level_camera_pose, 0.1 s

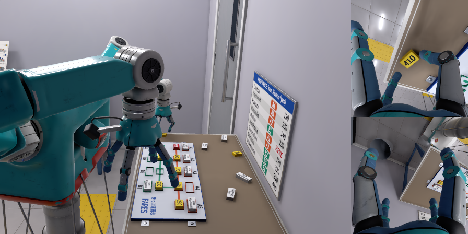R -61 317 517, 0 100 0, 32 0 95, 126, tips 0 -73 123, 72 0 123, 0 72 123, -72 0 123. L -43 576 1370, 1 100 1, 93 0 -36, 51, tips 0 32 123, 91 0 113, 0 -32 123, -96 0 108. Base. Camera 1435, 1 35 94, 100 -3 0
R485579379500600500532500595126t500500500i500500500m500500500r500500500 L489644592501600501593500464051t500500500i500500500m500500500r500500500 B500500500

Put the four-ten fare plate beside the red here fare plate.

L489647592500600501594500465051i503500498m500499500
